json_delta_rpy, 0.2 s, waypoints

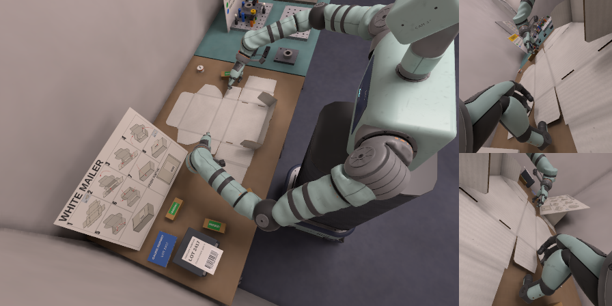R 567 -195 22, 16 15 -98, 31 93 19, 30, tips 13 10 91, 13 68 92, 5 37 62. L 565 144 22, 16 -15 -98, -33 92 -20, 29, tips 13 -11 91, 13 -68 92, 5 -36 63. Base. Camera 228 515 896, 25 -38 -89, -93 -34 -12

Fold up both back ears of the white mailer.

{"right": {"position": {"x": 0.7, "y": 5.6, "z": -2.2}, "thumb": {"thumb_x": -0.1, "thumb_y": -0.2, "thumb_z": -0.1}, "index": {"index_x": -0.3, "index_y": 0.1, "index_z": 0.7}, "middle": {"middle_x": -0.2, "middle_y": 0.1, "middle_z": 0.7}}, "left": {"position": {"x": 0.6, "y": 3.2, "z": -8.6}, "grip": 0.35, "thumb": {"thumb_x": -0.1, "thumb_y": 0.2, "thumb_z": -0.1}, "index": {"index_x": -0.2, "index_y": 0.0, "index_z": -0.1}, "middle": {"middle_x": 0.0, "middle_y": -0.6, "middle_z": 0.5}}, "base": {"forward": -0.4, "left": 0.1, "turn_left": 0.0}}
